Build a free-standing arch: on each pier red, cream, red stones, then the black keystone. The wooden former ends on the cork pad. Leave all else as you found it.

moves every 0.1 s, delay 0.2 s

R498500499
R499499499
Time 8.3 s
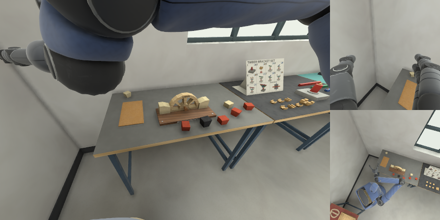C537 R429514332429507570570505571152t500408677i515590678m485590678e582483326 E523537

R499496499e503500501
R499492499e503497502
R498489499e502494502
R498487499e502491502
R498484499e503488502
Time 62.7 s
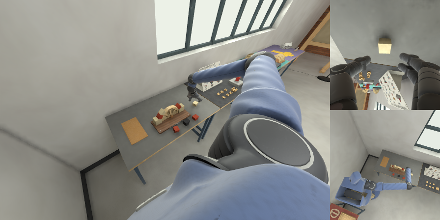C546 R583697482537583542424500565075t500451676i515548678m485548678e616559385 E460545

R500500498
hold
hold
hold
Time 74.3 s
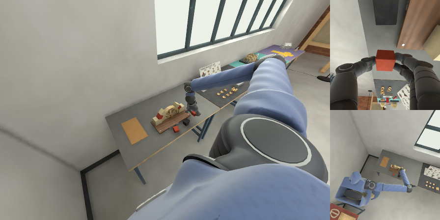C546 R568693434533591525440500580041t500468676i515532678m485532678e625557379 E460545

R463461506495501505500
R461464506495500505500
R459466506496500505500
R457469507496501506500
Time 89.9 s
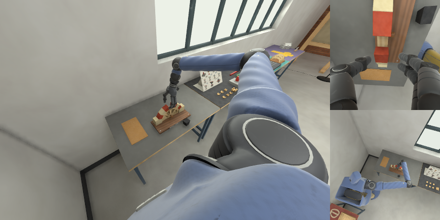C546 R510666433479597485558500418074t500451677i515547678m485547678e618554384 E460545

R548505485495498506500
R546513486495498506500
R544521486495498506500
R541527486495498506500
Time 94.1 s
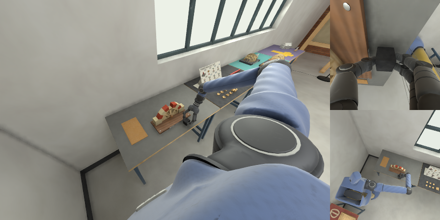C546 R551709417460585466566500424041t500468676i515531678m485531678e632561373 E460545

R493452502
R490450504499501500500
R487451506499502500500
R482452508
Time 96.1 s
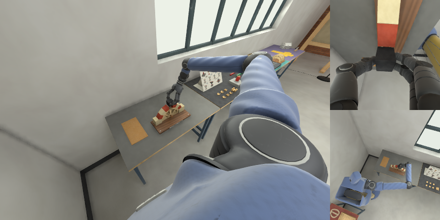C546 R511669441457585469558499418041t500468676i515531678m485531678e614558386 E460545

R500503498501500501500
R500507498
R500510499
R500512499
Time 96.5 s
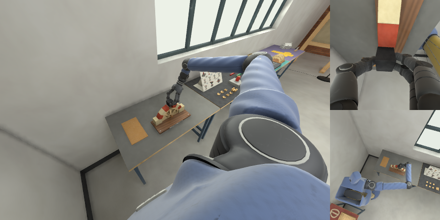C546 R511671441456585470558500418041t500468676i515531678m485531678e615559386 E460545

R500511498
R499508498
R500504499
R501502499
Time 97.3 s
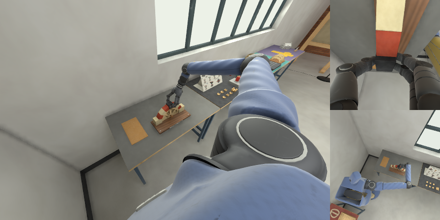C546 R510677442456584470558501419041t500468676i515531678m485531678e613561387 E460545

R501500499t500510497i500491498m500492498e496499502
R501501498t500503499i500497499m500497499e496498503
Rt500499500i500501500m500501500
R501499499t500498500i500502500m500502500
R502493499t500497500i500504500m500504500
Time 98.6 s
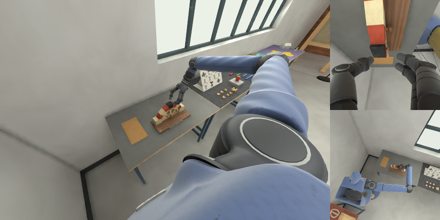C546 R519661437448582475541498409057t500459677i515539678m485539678e630556374 E460545

R516504479496517505500
R516508479497517505500
R515509479497518505500
R514512479497518505500
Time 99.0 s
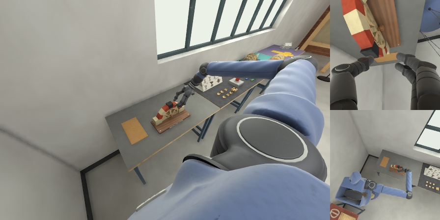C546 R525663429438577486516495401057t500459677i515539678m485539678e645554360 E460545

R512514481498517506500
R511517482498517506500
R510518482498518506500e516501476
R509520483499518506500
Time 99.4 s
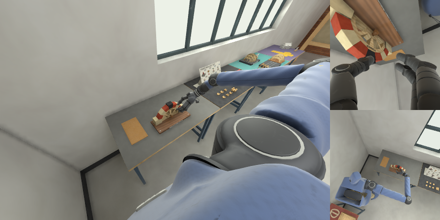C546 R530669421430572500490490401058t500459677i515539678m485539678e655552347 E460545

R508520484500517506500
R507522485500517505500
R505523488500518505500
R502524490500518506500
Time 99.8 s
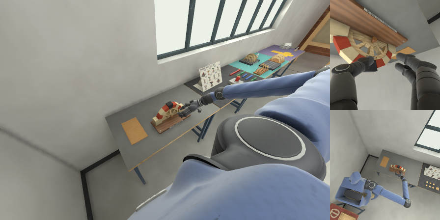C545 R534679415427566518465487407058t500459677i515539678m485539678e659552340 E460545

R500525492501517506500e491503517
R497524495502517505500e483503528
R495524498502517505500e478508533
R492523502502517505500
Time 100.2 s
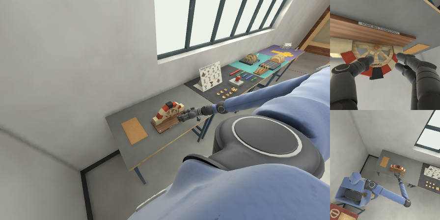C545 R534689413430560538443483420058t500459677i515539678m485539678e656553345 E460545

R490522505502518505500
R487519509502517504500
R485518512502514503500
R484515513502510502500e472522527
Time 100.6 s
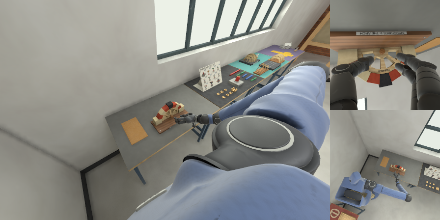C546 R530698416438554556425480437058t500459677i515539678m485539678e645560360 E460545

R485511513502505501500e480519518
R490507509e488514510
R494502504e494509504
Re498503501
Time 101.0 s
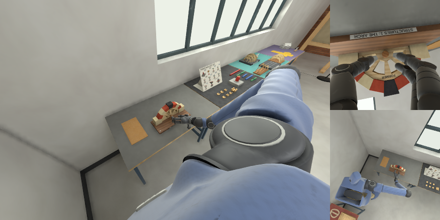C546 R525704422442552562420479443058t500459677i515539678m485539678e636567368 E460545

hold
hold
hold
R496502503t500505500i500495500m500495500
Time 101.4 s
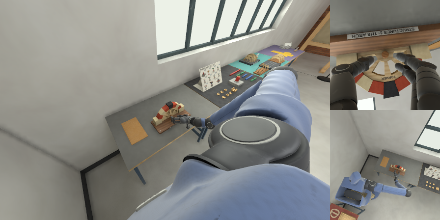C546 R524704423442552563420479443058t500459677i515539678m485539678e636568368 E460545

R493505507
R491506509t500505500i500495500
R490506509t500505500i500495500m500495500
R491506508500501500500t500505500i500495500m500495500
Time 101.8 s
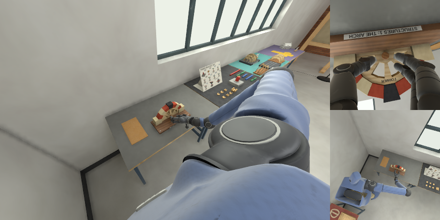C546 R522707425442552562420479443049t500463677i515535678m485535678e633570370 E460545

R492505507t500505500i500495500
R493504506t500505500i500495500m500496500
R495503505t500505500i500495500m500496500
R497501502t500505500i500495500m500496500
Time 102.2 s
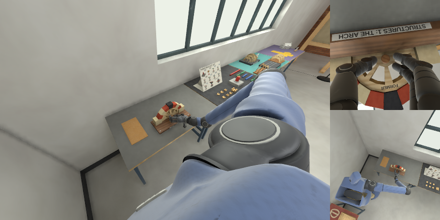C546 R519710429442552563420479444038t500469677i515529678m485530678e630573373 E460545

R498500500t500505500i500495500m500496500
Rt500505500i500495500m500496500
R499498499t500505500i500495500m500496500
Rt500505500i500495500m500496500
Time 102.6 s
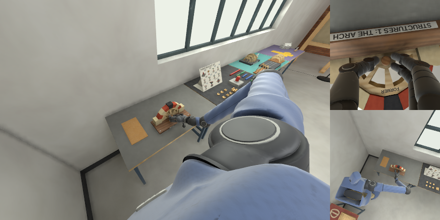C546 R518711430442552563420479444027t500475677i515523678m485525678e629574374 E460545

Rt500505500i500495500m500496500
Rt500499500i500495500m500496500
Rt500499500i500500499m500496500
Ri500501500m500496501
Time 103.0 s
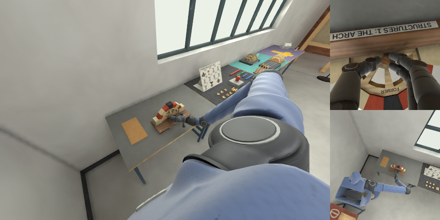C546 R517711430442552563420479444019t500478677i515519678m485521678e629574374 E460545

Rt500501500i500499500m500501500
Rt500509497i500493498m500495498
Rt500515494i500487496m500490496
Rt500513495i500489496
Rt500514495i500488496m500490496
Rm500490496
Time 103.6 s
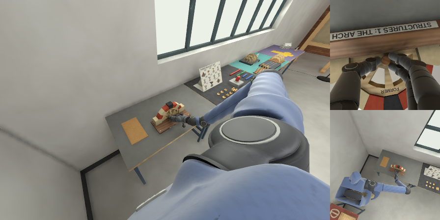C546 R517711431442552563420479444015t500480676i515517678m485518677e629574374 E460545

Rt500514494
Rt500515494m500489496
Ri500488495
R501498497i500487495
R506498490t500516493
R511498483m500488496
R509498486t500518492i500485494m500487495
Rt500519492m500486495
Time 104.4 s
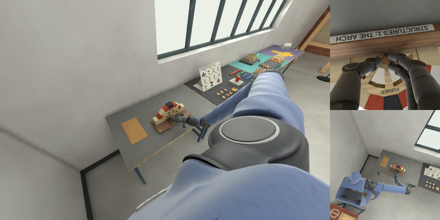C546 R520710427442552563420479444015t500480676i515517678m485518677e631573372 E460545

Ri500484494
hold
R501499498
R506499490
R512498482
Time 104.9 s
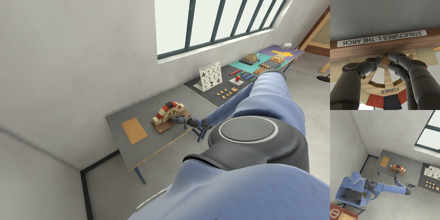C546 R521711426442552563420479444014t500481676i515517678m485518677e631573372 E460545

R517498476
R517499474
R515499477
R513499480
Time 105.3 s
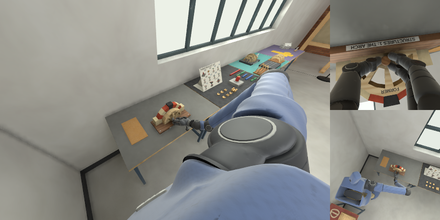C546 R526711418442552563420479444014t500481676i515517678m485518677e634572369 E460545

R510498485
R507499489
R504499493
R502499495
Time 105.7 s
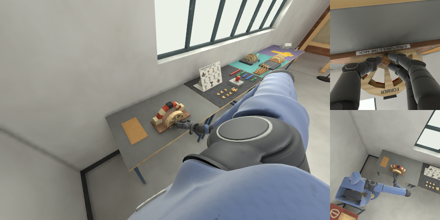C546 R531711411442552563420479444014t500481676i515517678m485518677e636571368 E460545

hold
hold
hold
Rt500514494i500488495m500489496
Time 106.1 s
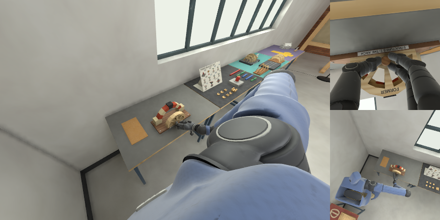C546 R532711410442552563420479444014t500481676i515517678m485518677e636571368 E460545

Rt500505499i500496499m500496499
Rt500499500i500501500m500501500
Rt500498500i500502500m500502500
Rt500497500i500503500m500503500
R500498499t500496500i500504500m500504500
R502492496t500487500i500513500m500513500
R505485493500499500500t500480500i500521500m500521500
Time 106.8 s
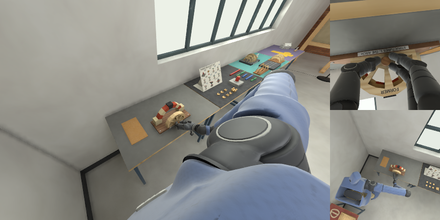C546 R532711410442552563420479444022t500477676i515520678m485522678e636571368 E460545

R507479491500497499500i500519500m500518500
R508475492500494498500m500511500
R507476494499488496500
R505480495499483495500
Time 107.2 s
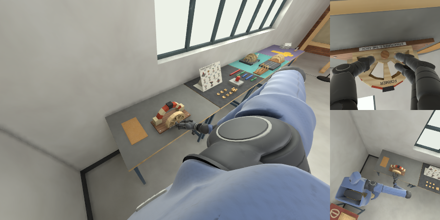C546 R535703407441553560422480440060t500458677i515540678m485541678e643563362 E460545

R505483497499482494500
R504483498500482494500
R503483498500481494500e516482479
R503483499500481493500
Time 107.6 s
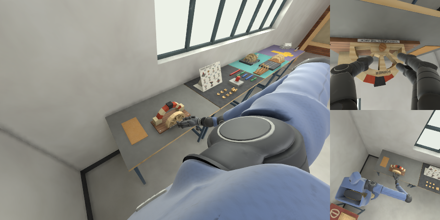C546 R537695405432559544438486423063t500457676i515542678m485542678e651551353 E460545

R503482499501482493500
R502482499501482493500
R501482501501482494500
R500482501502481494500
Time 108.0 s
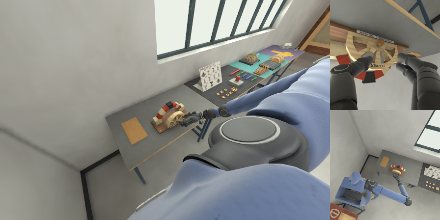C545 R538689405429565525461492408063t500457676i515542678m485542678e656545345 E460545

R499482502503481494500
R499482503503482494500
R498483503503482494500
R496483504503482494500
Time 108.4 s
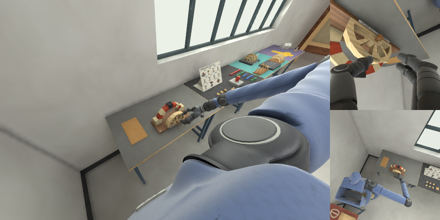C546 R538681405430571508487499401063t500457676i515542678m485542678e656542344 E460545

R494484506504482495500
R493485508505482495500
R492489510505482495500
R490492512505482496500
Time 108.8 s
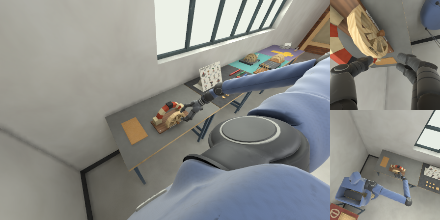C546 R536675408436576494515505401063t500457676i515542678m485542678e654543347 E460545

R490496513505482496500
R490500512505483496500
R490503511505484497500
R490504510505486498500
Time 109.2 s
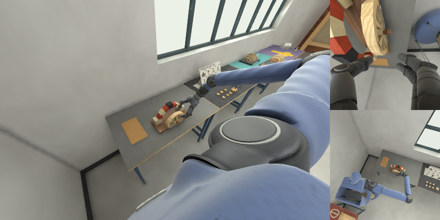C546 R533674413443580484541511410063t500457676i515542678m485542678e648548356 E460545

R490506510505489498500
R491508509503493499500
R494505507501497499500
R497502503
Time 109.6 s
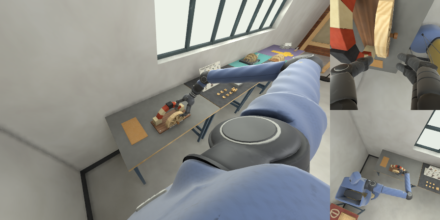C546 R529677418448583479556515419063t500457676i515542678m485542678e642555363 E460545

hold
hold
hold
R498505499t500505500i500495500m500495500
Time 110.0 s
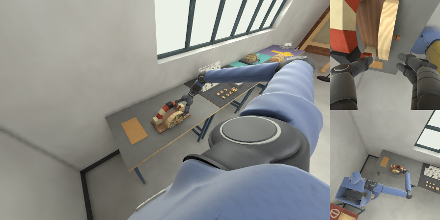C546 R528678419448583479557515419063t500457676i515542678m485542678e641556364 E460545

R495512499501501501500
R494515499t500505500i500495500
R494514499t500505500i500495500m500495500
R495513498t500505500i500494500m500495500
